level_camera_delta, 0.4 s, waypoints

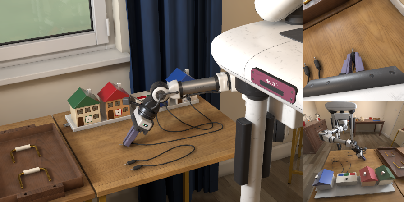R -124 859 1498, -56 82 -11, -18 1 98, 11. Base. Camera 878, -2 42 91, 100 4 0

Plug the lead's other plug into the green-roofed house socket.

R468448522500532500489 B500500500
